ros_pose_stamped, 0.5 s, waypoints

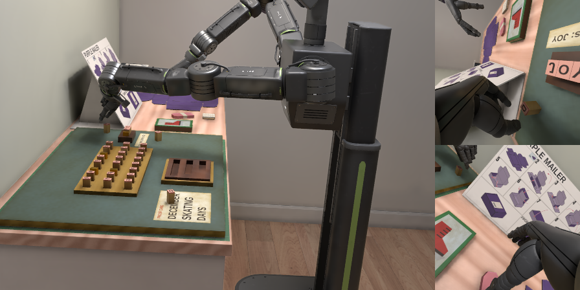R 475 -353 918, 0 0 -100, 100 0 0, 81, tips 13 -10 103, 18 89 104, 3 90 105, -11 90 102, -24 88 86. L 690 -89 871, 50 -18 -85, 33 94 0, 15, tips 12 -20 105, 13 -58 105, 5 -37 63, -8 -34 56, -18 -32 50. Base. Camera 359 1654 1343, -2 -95 -30, -100 0 6
right_pose: {position: {x: 0.4752, y: -0.3532, z: 0.9182}, orientation: {x: -0.707, y: -0.707, z: 0.000, w: 0.001}}
right_gripper: {position: 0.0806}
right_thumb: {thumb_x: 0.0125, thumb_y: -0.0104, thumb_z: 0.1033}
right_index: {index_x: 0.0177, index_y: 0.0890, index_z: 0.1043}
right_middle: {middle_x: 0.0033, middle_y: 0.0896, middle_z: 0.1053}
right_ring: {ring_x: -0.0105, ring_y: 0.0899, ring_z: 0.1022}
right_little: {little_x: -0.0237, little_y: 0.0878, little_z: 0.0858}
left_pose: {position: {x: 0.6899, y: -0.0892, z: 0.8714}, orientation: {x: 0.161, y: 0.948, z: -0.047, w: 0.271}}
left_gripper: {position: 0.0147}
left_thumb: {thumb_x: 0.0124, thumb_y: -0.0203, thumb_z: 0.1047}
left_index: {index_x: 0.0129, index_y: -0.0585, index_z: 0.1052}
left_middle: {middle_x: 0.0050, middle_y: -0.0367, middle_z: 0.0628}
left_ring: {ring_x: -0.0084, ring_y: -0.0337, ring_z: 0.0557}
left_little: {little_x: -0.0182, little_y: -0.0323, little_z: 0.0501}
base: {forward: 0.0000, left: 0.0000, turn_left: 0.000}

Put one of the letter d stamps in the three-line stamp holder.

right_pose: {position: {x: 0.4753, y: -0.3530, z: 0.9185}, orientation: {x: -0.707, y: -0.707, z: 0.000, w: 0.000}}
left_pose: {position: {x: 0.6832, y: -0.0846, z: 0.8529}, orientation: {x: 0.161, y: 0.948, z: -0.046, w: 0.271}}
left_gripper: {position: 0.0149}
left_thumb: {thumb_x: 0.0123, thumb_y: -0.0202, thumb_z: 0.1049}
left_index: {index_x: 0.0127, index_y: -0.0589, index_z: 0.1058}
left_middle: {middle_x: 0.0049, middle_y: -0.0367, middle_z: 0.0629}
left_ring: {ring_x: -0.0087, ring_y: -0.0342, ring_z: 0.0558}
left_little: {little_x: -0.0180, little_y: -0.0323, little_z: 0.0500}
base: {forward: 0.0001, left: -0.0002, turn_left: 0.000}
